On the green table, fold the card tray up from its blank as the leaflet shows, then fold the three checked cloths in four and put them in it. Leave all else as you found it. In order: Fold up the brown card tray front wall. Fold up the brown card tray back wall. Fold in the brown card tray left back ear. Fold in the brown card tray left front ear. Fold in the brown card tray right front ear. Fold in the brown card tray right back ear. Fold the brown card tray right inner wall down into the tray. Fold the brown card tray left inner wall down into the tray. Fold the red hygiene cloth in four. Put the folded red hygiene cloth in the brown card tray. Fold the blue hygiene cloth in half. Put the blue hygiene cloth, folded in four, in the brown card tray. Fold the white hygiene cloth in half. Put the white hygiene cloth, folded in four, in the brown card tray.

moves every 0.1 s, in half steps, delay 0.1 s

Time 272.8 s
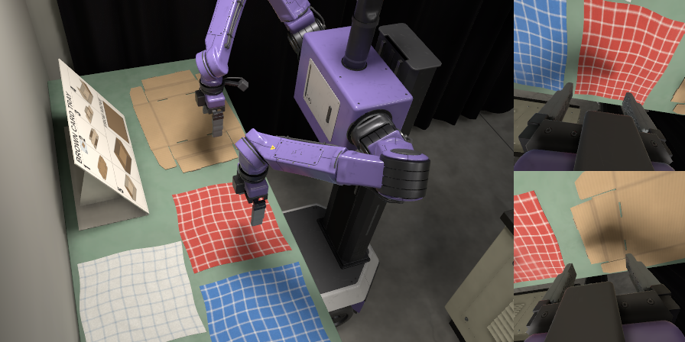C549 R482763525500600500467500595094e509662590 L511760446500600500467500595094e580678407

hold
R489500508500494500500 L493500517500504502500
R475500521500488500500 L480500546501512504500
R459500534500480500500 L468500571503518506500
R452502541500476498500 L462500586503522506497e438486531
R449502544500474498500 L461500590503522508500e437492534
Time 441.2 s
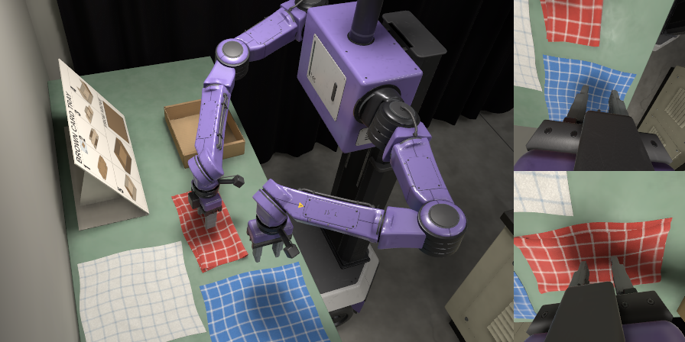C549 R483791457500600500455500590043e496712536 L522766415499600500595500532040e602701393

hold
L502500502
hold
hold
R500506500
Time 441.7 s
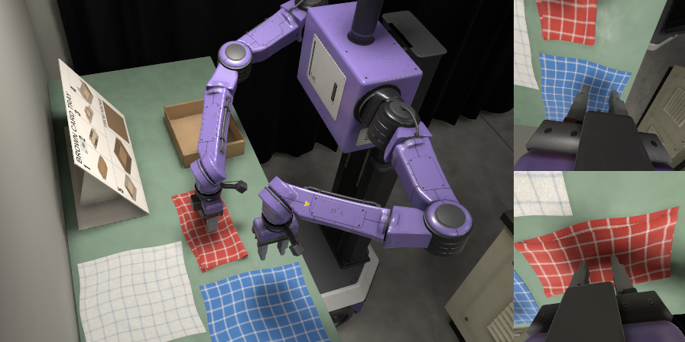C549 R484792455500600500462500592043e497713535 L524765415500600500595500532040e605701393

R498512500
R498514500
R498512500e504514501
hold
R500504500
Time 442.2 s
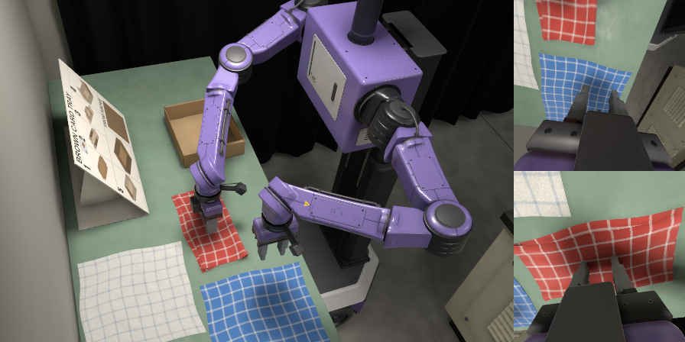C549 R484794455500600500462500592043e498714534 L524765415500600500595500532040e605701393

hold
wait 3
R500502500
R500504500500500500490
R500506500500500500490
R500508500500500500490
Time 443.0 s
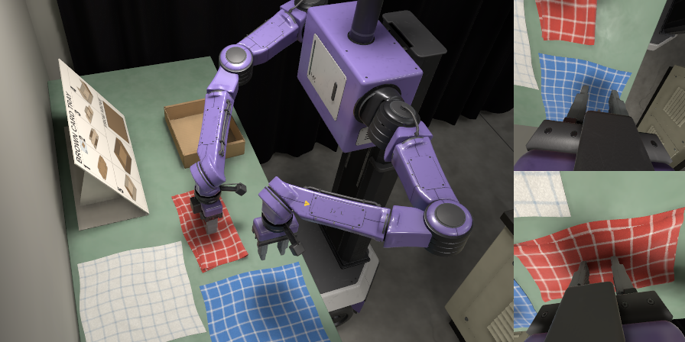C549 R484794455500600500462500592033e498715534 L524765415500600500595500532040e605701393

hold
R500506500500500500490
R500506500500500500490
R498506500500500500504
hold
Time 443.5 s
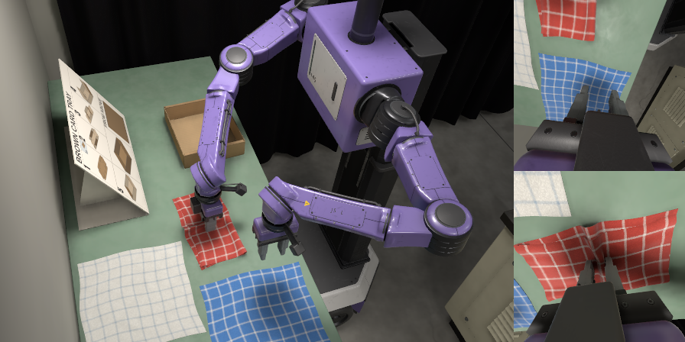C549 R484794455500600500462500592027e498715534 L524765415500600500595500532040e605701393

R498506502500502500490
R500506502500502500490
hold
hold
R500506500500500500491
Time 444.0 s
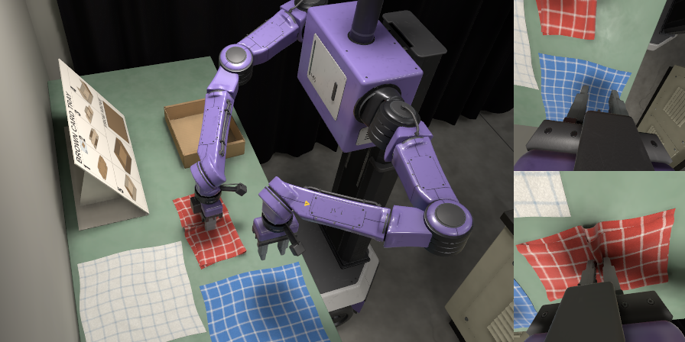C549 R484794455500600500462500593017e498715534 L524765415500600500595500532040e605701393

R500506500500500500491
hold
hold
R498508500502500500495
R498506500502500500495
hold
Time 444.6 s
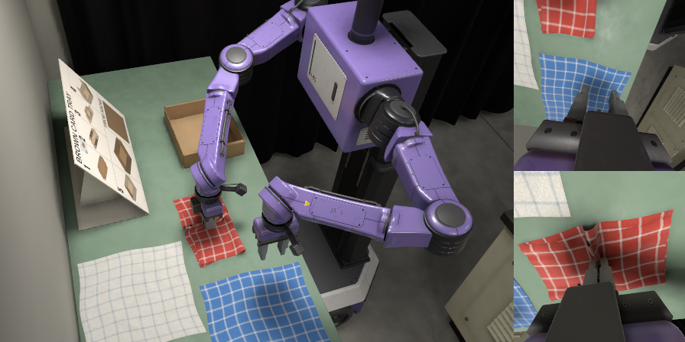C549 R484794455500600500462500593008e498715534 L524765415500600500595500532040e605701393

R498506502500500500500
hold
hold
hold
hold
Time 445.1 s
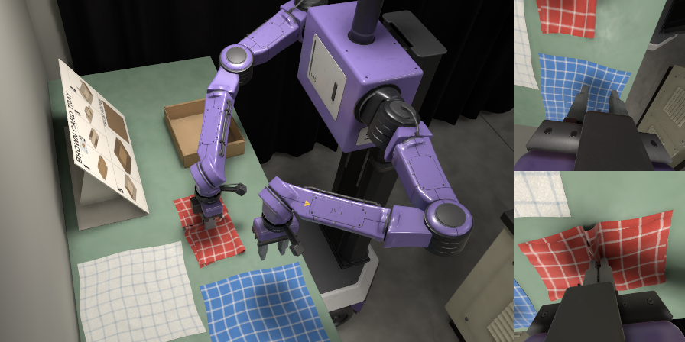C549 R484794455500600500462500593008e498715534 L524765415500600500595500532040e605701393

hold
R500496500
R500490500
R500478500
R500468502
R500456502
R498450502
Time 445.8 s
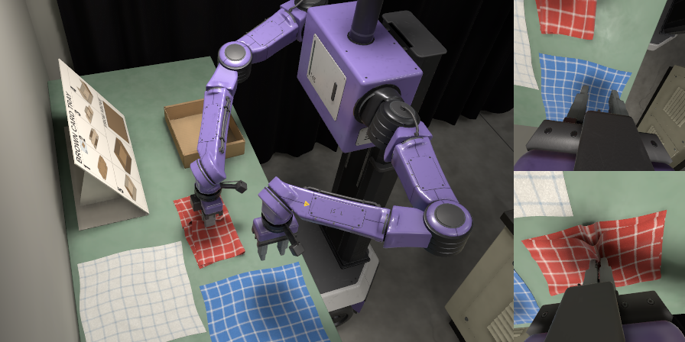C549 R484790455500600500462500593008e497713535 L524765415500600500595500532040e605701393

R500448500
R500446500e491476506
R500444500e491474508
R500442500e492476510
R500442500
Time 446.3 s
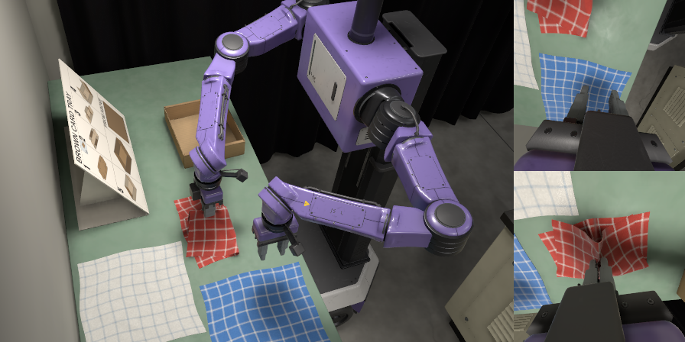C549 R484779455500600500462500593008e495707537 L524765415500600500595500532040e605700393

R500444500
R500444500
R500446500
R500450502
R500456502
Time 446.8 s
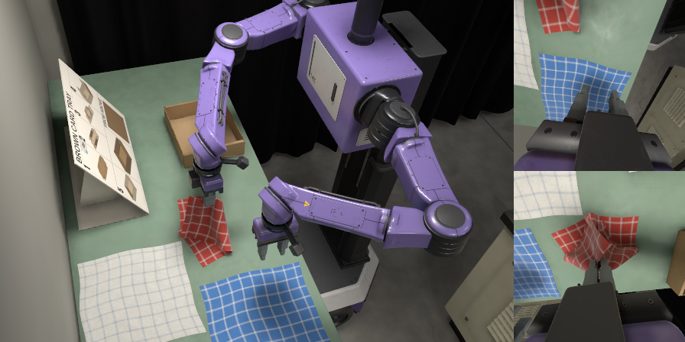C549 R483766455500600500462500593008e493700538 L524765415500600500595500532040e605701393

R500460502
R500466500e500488500
R500476500
hold
hold
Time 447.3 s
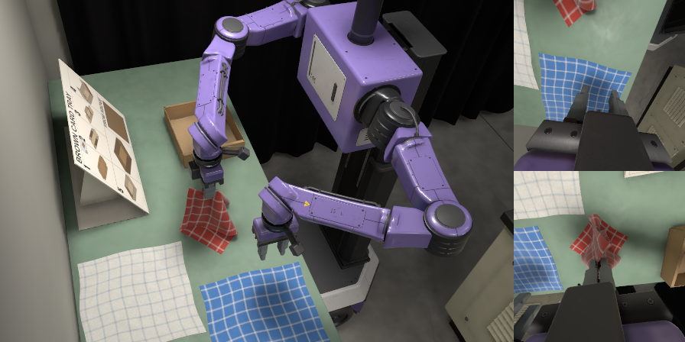C549 R484759455500600500462500593008e493696538 L524765415500600500595500532040e605701393

hold
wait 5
R509510503
R517520507
R526532510
R530536511
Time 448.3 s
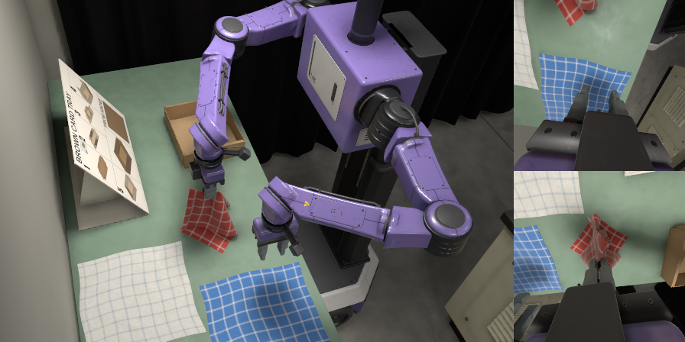C549 R485760456500600500462499593008e493696539 L524765415500600500595500532040e605701393

R537540512e492518510
R539544513
R543550515498500498500
R546554516
R548556516
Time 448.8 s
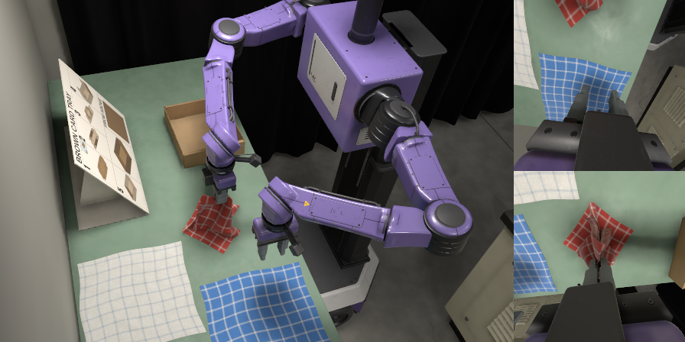C549 R492769458500600500462500593008e491699541 L524765415500600500595500532040e605700393

R546556516e497526505
R544554517
R542552517
R537546514
R535542512
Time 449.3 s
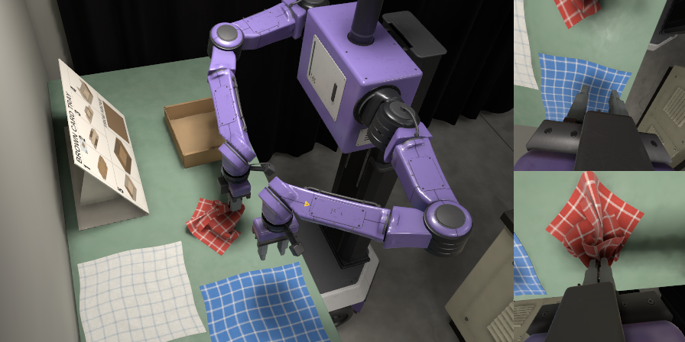C549 R502782462500600500462500593008e490704542 L524765415500600500595500532040e605701393

R530538511
R526532510500500500518e502518500
R517520507
hold
hold
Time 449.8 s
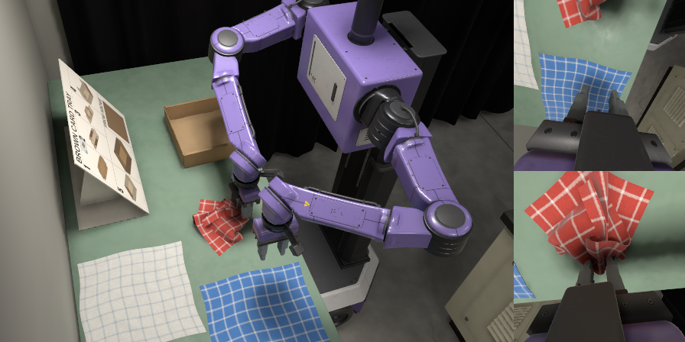C549 R508789464500600500462500593026e491707542 L524765415500600500595500532040e605701393

R500498502500498500500
R497484505500492500500
R494466509500484500500
R492454512500478500500
R491452516500476500500e487482519
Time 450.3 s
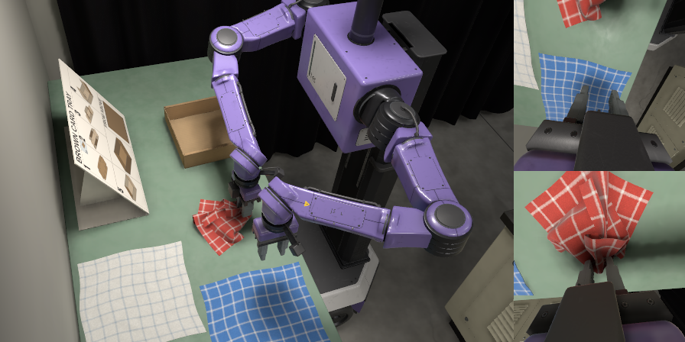C549 R508787465500600499458500591026e490706543 L524765415500600500595500532040e605701393

R489458518500472500500
R485464519500468500500
R481470522500464500500
R480472524502460500500
R478474526502458500500e486496533
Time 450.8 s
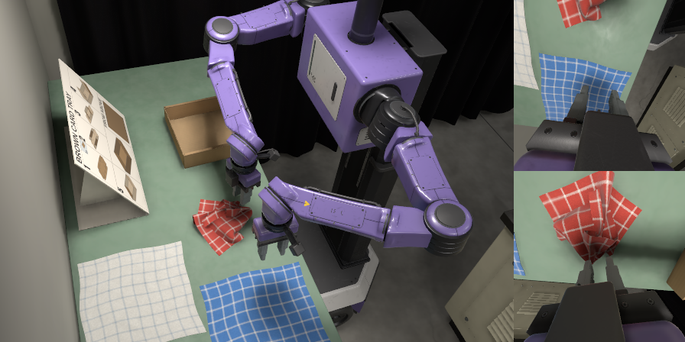C549 R505778469500600499439501580026e487702548 L524765415500600500595500532040e605701393

R479474528502456500500e486498533
R476476527500456500500e486502535
R474480527500458500500e488500533
R474484525500460500500e489504530
R476490525500464500500e491508528
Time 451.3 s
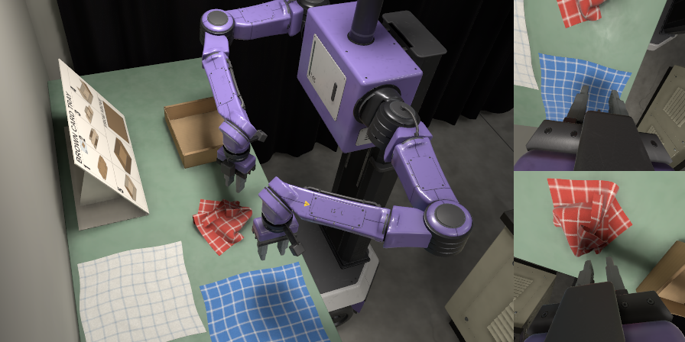C549 R500773474500600499417501556026e484702556 L524765415500600500595500532040e605701393

R478492522500468500500
R479494520500470500500
R481496518502472500500
R483498517502476500500
R488500510500484502500
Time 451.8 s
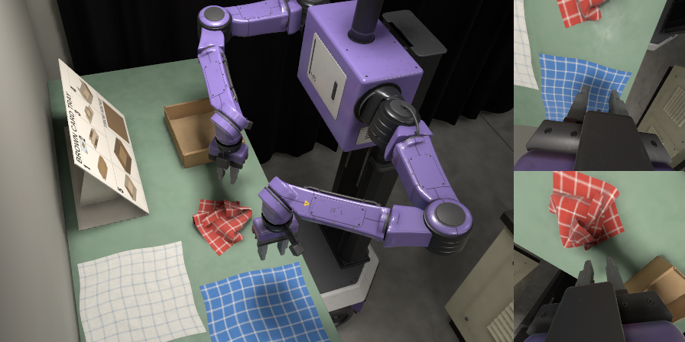C549 R495771479501600499406501533026e482703561 L524765415500600500595500532040e605700393

R495500505
R498500502500498500500
hold
hold
R491506495500498500500 L486504513500494500500
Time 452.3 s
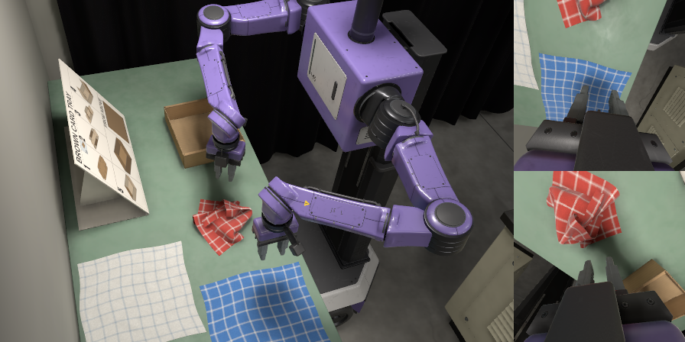C549 R494771480500600500404500527026e481703563 L524765415500600500595500532040e605700393

R483512493500494500500e502518498 L470510524500488500496
R474520490500492500500 L455516532500484500500
R470524489500490500500 L447522536500482500500
R469528487500488500500 L444528538500478500500
R469532487500488502500 L442534541500476500494
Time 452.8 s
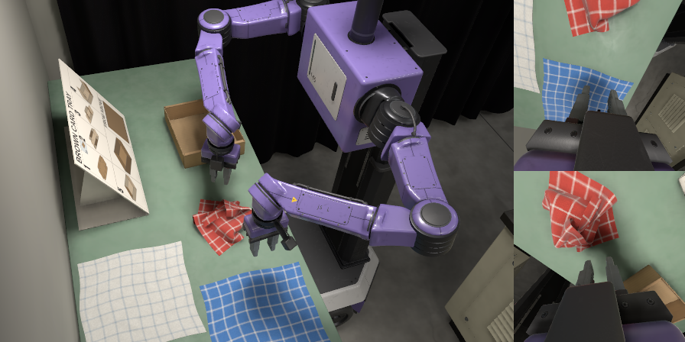C549 R490774479501600500403501523026e482706562 L518767420500600500592500540036e596699392

R469536487500486502500 L441542543500472500500
R469540487500486500500 L439548543500472500497
R471544487500486500500e510536488 L438554541500470500500
R476548488500488500500 L440556539500470502500
R480550489e510524490 L445558534498476502500e430522520
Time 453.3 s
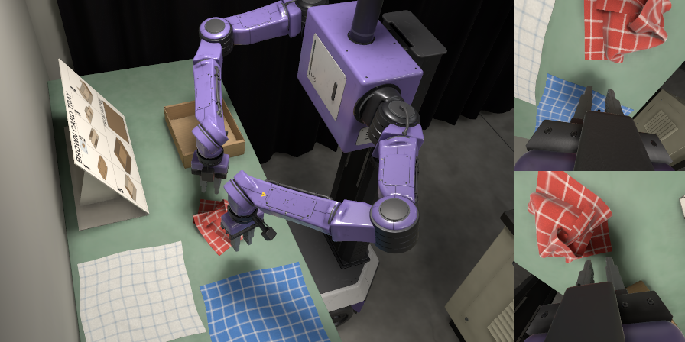C549 R483782476501600501401500513026e484711558 L505776429501600500582499558027e577699394

R484550491e512528486 L453560531498482502500
R489542494e511528492 L462560525500490502500
R493536497 L469556520
R498524498 L480546512
R500518500 L491536506
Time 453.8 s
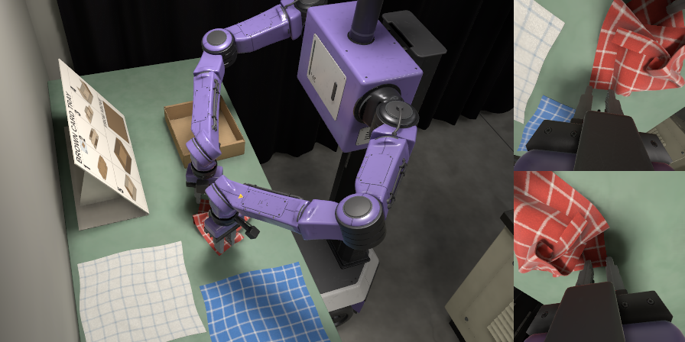C549 R480792474501600501400501509026e486718555 L494789435501600500574499568027e563704398

R500510500
hold
L500502500
R500500500498500500497
L500500500500500500497
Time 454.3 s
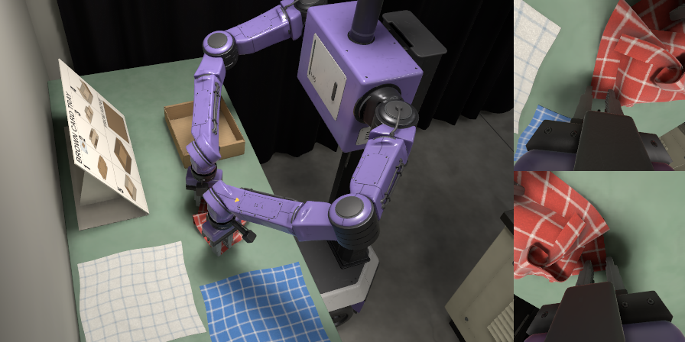C549 R480794474500600501400500509026e486719555 L493794436500600500574500567027e561706399

hold
hold
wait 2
R500502500500500500503 L500502500
R500504500 L500504500
R500506500500500500490 L500506500500500500493
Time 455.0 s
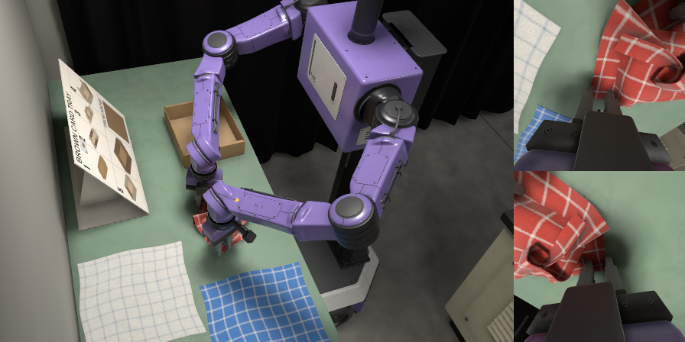C549 R480794474500600500400500509026e486719555 L493794436500600500574500567024e561706399

R500506500502500500490 L500508500
hold
R500508500500500500503
R500506500500500500496 L500506500500500500494
hold
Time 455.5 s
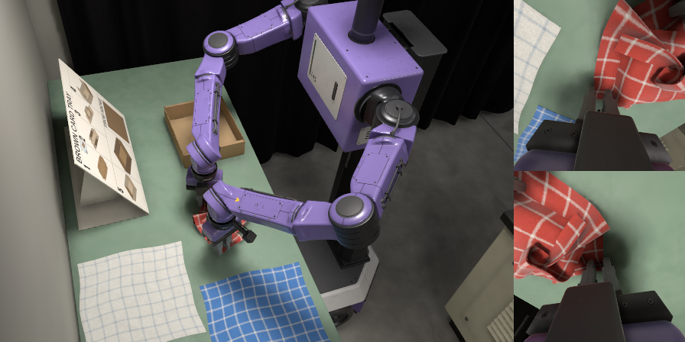C549 R480794474500600500400500509018e487719555 L493794436500600500574500568017e561706399

R498508500
hold
R498506500500500500494 L500506500500500498494
R498506500500500500494 L500506500500500498494
R498508500500500500495
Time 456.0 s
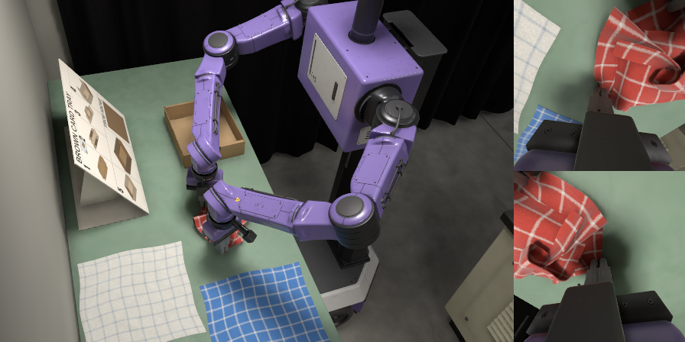C549 R480794474500600500400500509004e487719555 L493794436500600500574500567002e561706399

hold
R498506502
hold
hold
R498508500
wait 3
R498506502 L500508498
hold
hold
R498508500 L500506500
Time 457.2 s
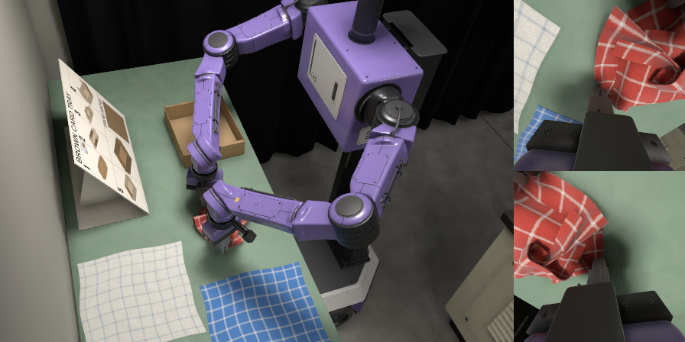C549 R480794474500600500400500509000e486719555 L493794436500600500574500568002e561706399

hold
hold
hold
R498506500
hold
hold
L500508498
R498508500
L500506500
hold
hold
R498506500 L500508498
hold
hold
R498508500 L500506500
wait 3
L500508498
R498506500
hold
L500506500
R498508500
hold
L500508498
hold
R498506500
L500506500
R498508500
hold
L500508498
hold
R498506500
L500506500
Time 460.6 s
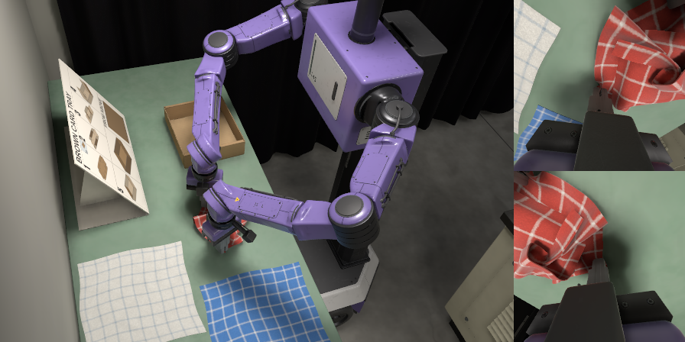C549 R480794474500600500400500509000e486718555 L493794436500600500574500568002e561706399

R498508500
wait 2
R498496500
R498492500500500500534
R502492500
R504496501
R506500501
R504502501
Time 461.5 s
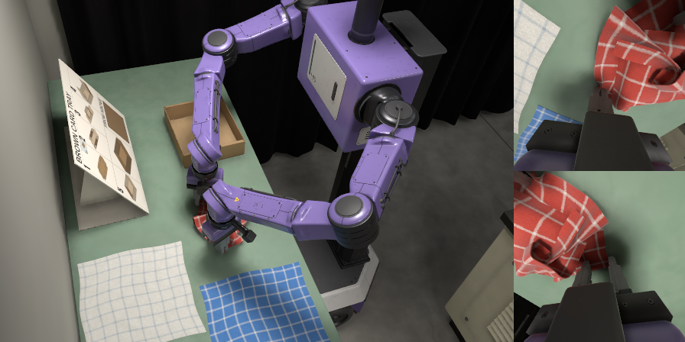C549 R481793474500600500400500509034e486718555 L493794436500600500574500568002e561706399

R504506499
R502510500
hold
hold
hold
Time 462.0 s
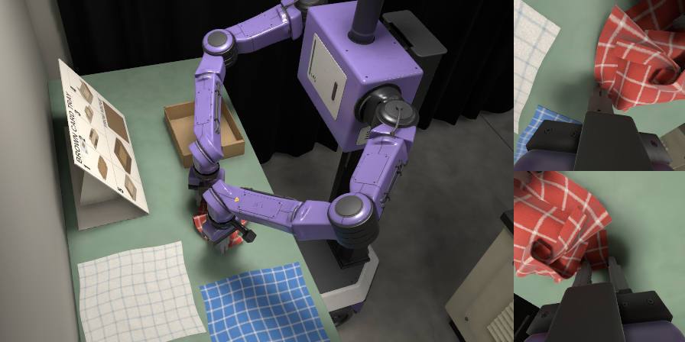C549 R481794474500600500400500509034e486718555 L493794436500600500574500567002e561706399

R500504498
R500506498
R500506498500500500493
hold
R498508500
R498508500
R498508500502500500495
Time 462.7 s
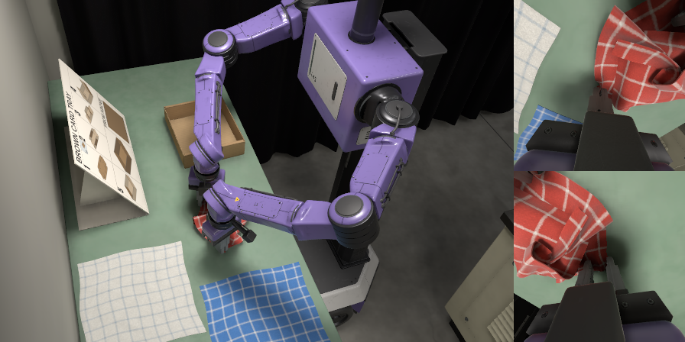C549 R482794474500600500400500509027e486718555 L493794436500600500574500568002e561706399

hold
R498506500
hold
R498508500500500500495
hold
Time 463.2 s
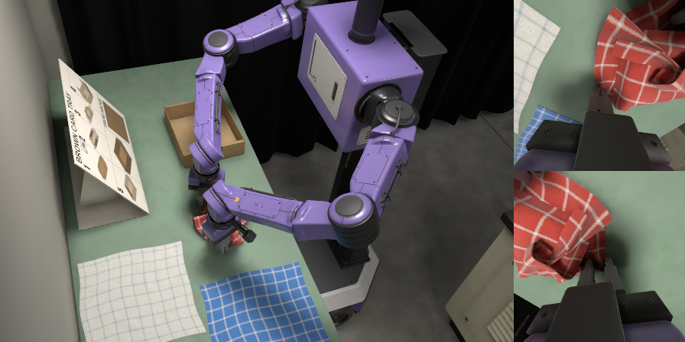C549 R482794474500600500400500509018e486718555 L493794436500600500574500568002e561706399

hold
hold
R498506500500500500495
hold
R498508500
hold
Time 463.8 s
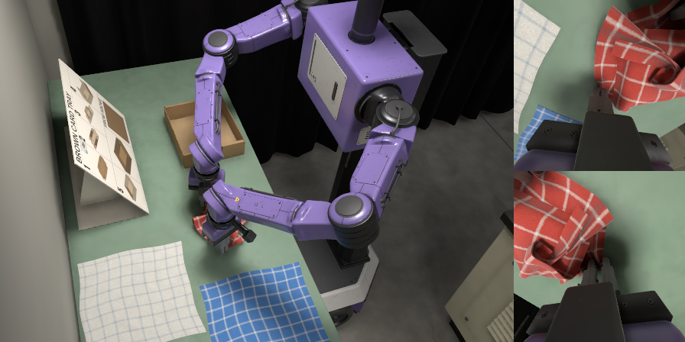C549 R482794474500600500400500509013e486718555 L493794436500600500574500568002e561706399

R498508500500500500496
hold
hold
R498506500
R498506500500502500495
R498508500
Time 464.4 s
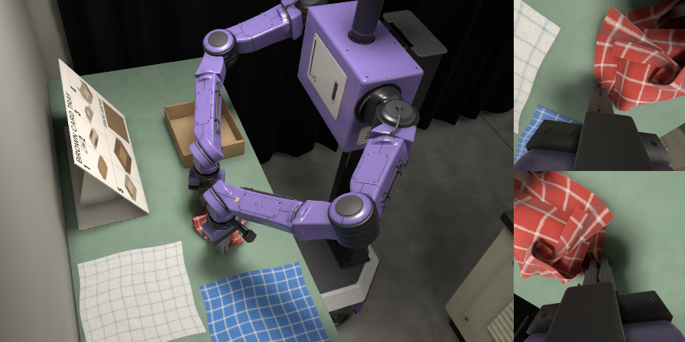C549 R482794474500600500400500509008e486718555 L493794436500600500574500568002e561706399

hold
hold
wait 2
R498498511502492500500 L505496493500506500500
R497488519502486500500 L510486486500514500500
R497478527502480500500 L515474479500518500500
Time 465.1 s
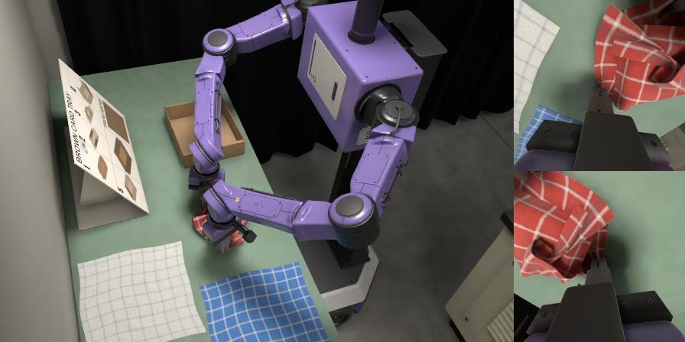C549 R481794475500600500400500507002e486718555 L494794435500600500575500566002e561706399

R499470527500478500500 L517468479500520500500
R501466528500478500500 L517464481500520500500
R503464526500478500500 L518462485502522500500
R504462522502478498500e490486526 L516460487502522498500
R505458519502478498500e492486522 L517458491500522498500
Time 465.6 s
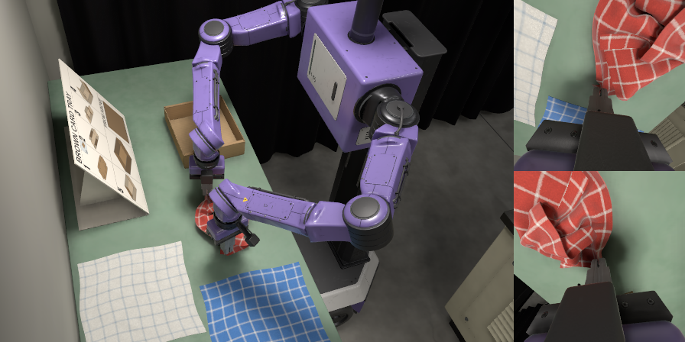C549 R481788481500600500400500491002e483714562 L497786431500600500584500554002e567703396

R509454517502482498500e493486517 L515454495500516498500
R511452514502486498500e493476517 L518448497502512498500
R512446512501490496500e493470516 L518444501501510496500
R515442514501490496500e493468516 L520440500503508495500
R517438513501490494500e494466511 L521436502501508494500
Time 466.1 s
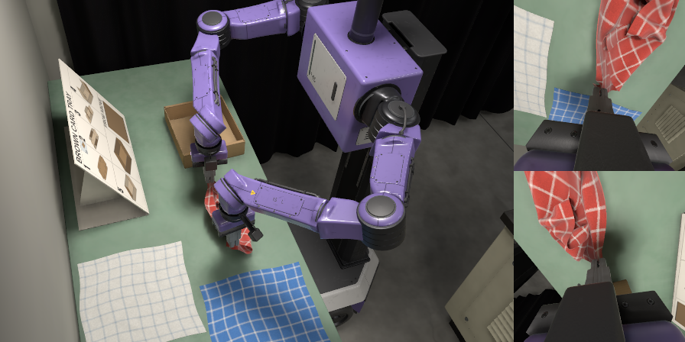C549 R483777484502600501402502480002e481709566 L501776430501600501590498544002e573699395

R519434513503490493500e496468511 L523432504503510493500
R521432513503490493500 L525430506501510494500
R522432512503490495500 L527430505503510493500
R524432512501490496500 L527430505501510494500
R527434514501490494500 L530432507503510493500e518484499
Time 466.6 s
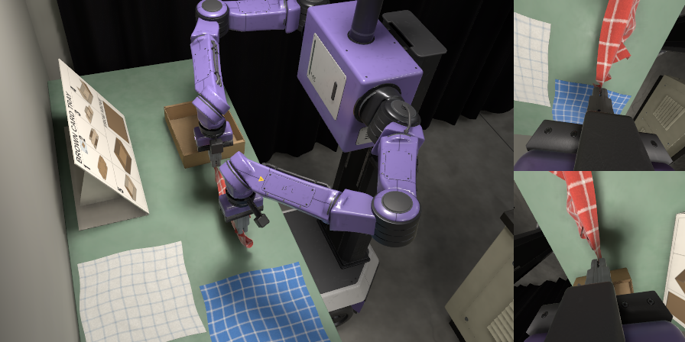C549 R487762487505600502404506472002e480702569 L506761431505600502593494538002e578694394

R531438515503492491500 L532436509503508493500e518488499
R533442514503492491500 L535440512503506493500e520490498
R535446514503496491500 L537446514503504491500
R539450515505498491500 L539448513503502491500
R541454515505500491500e503472504 L543452513502500489500
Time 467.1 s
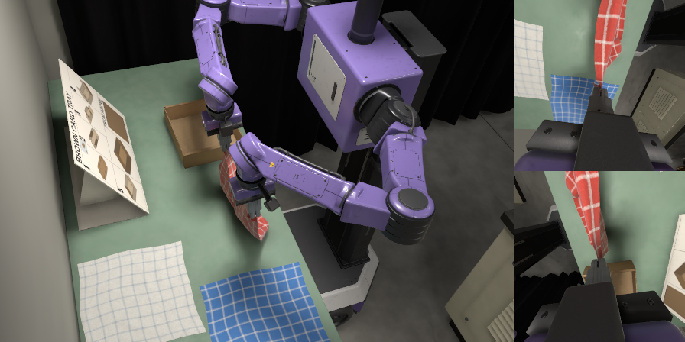C549 R494749490510599504406511467002e480693571 L513747433510599504594489532002e582691393

R544456517505500491500e503476504 L545454514502500489500
R544460517503500491500e503480504 L546458516502500489500
R544462517503500491500 L546460516502500489500
R544466517503500491500 L546464516503500491500
R543468515503498491500 L543466515503500491500
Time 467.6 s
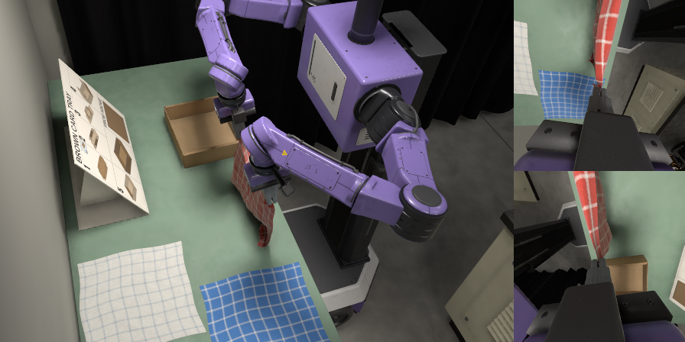C549 R504740493516598506407517468002e480688573 L523738437516599505593483532002e587688393

R543472515503500491500 L543470513503500491500
R541474515503500493500 L541474513503500491500
R539476513503500493500e502488502 L541476513503500491500
R539478513503500493500 L539478513503500493500
R537480514503500493500 L537478514503500493500
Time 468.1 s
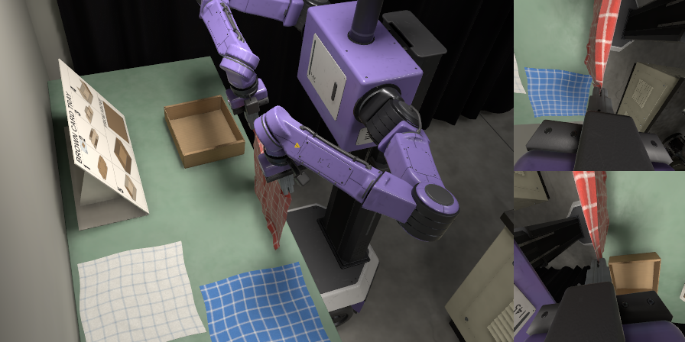C549 R513734496521597508408523468002e481683574 L532731440522597507592477531002e592687393

R535482512 L535482512501500494500
R524488508501500496500 L524486508
L513494504
hold
hold
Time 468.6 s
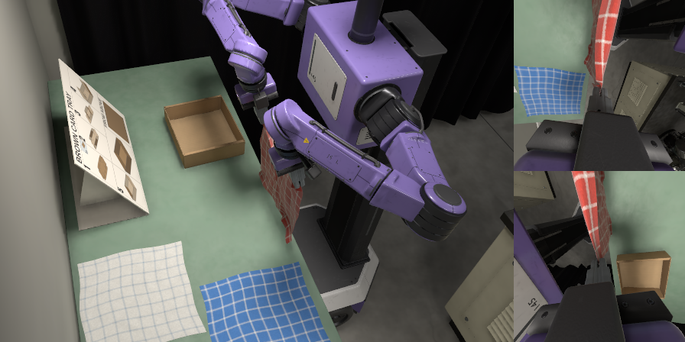C549 R518731498524597509409526468002e482681574 L538728442524597508592475531002e595687393

R500500502
hold
hold
hold
hold
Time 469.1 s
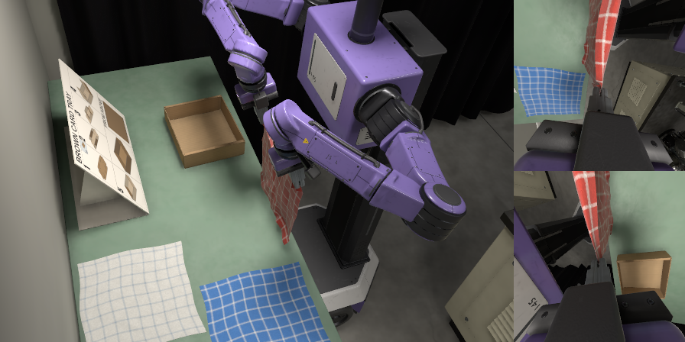C549 R518731498525597509409526468002e482681574 L538728442524597508591474531002e595687393

hold
hold
R500500500
hold
hold
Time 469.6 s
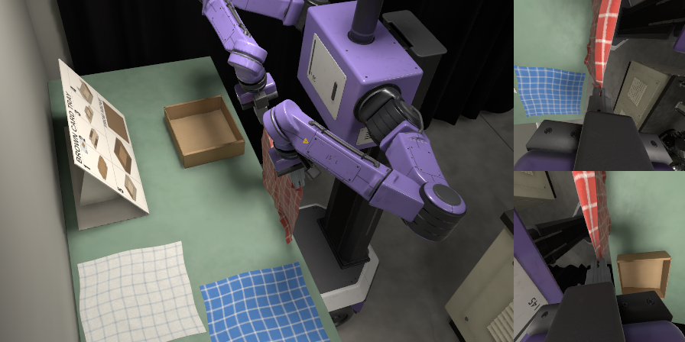C549 R518731498525597509409526469002e482681574 L538728442524597508591474531002e595687393

hold
hold
hold
hold
hold
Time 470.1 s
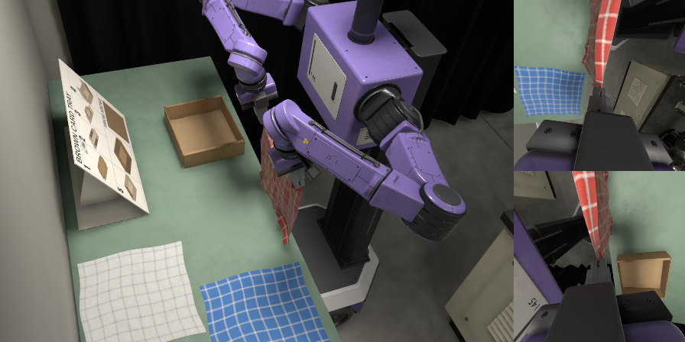C549 R518731498525597509409526469002e482681574 L538728442524597508591474531002e595687393

hold
hold
hold
hold
hold
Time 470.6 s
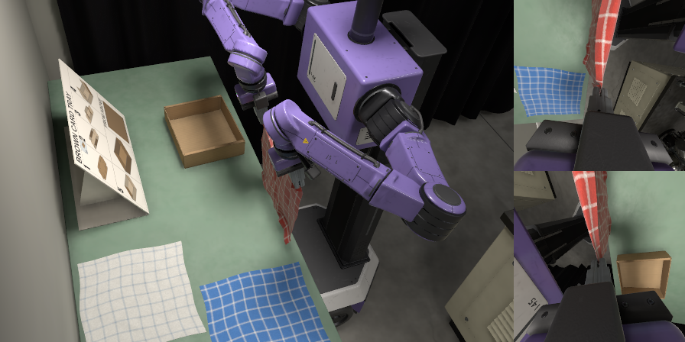C549 R518731498525597509409526468002e482681574 L538728442524597508591474531002e595687393

hold
hold
hold
hold
hold
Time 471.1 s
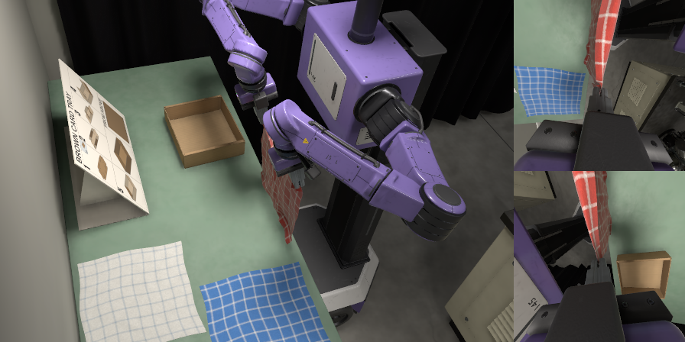C549 R518731498525597509409526468002e482681574 L538728442524597508591474531002e595687393

hold
hold
hold
hold
hold
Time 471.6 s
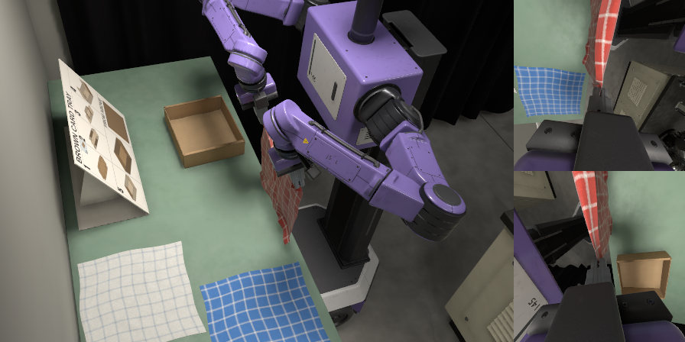C549 R518731498525597509409526468002e482681574 L538728442524597508591474531002e595687393

hold
hold
hold
hold
hold
hold
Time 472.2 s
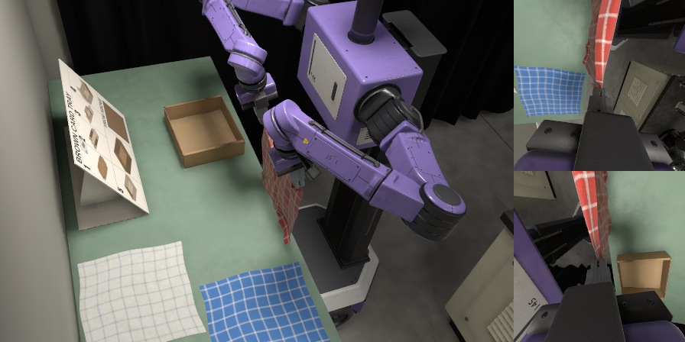C549 R518731498525597509409526468002e482681574 L538728442524597508591474531002e595687393

hold
hold
R502512502 L502512502
R502524502 L502524502
R502532502e495522497 L502532500502498498500
R498530500e495524497 L498532498
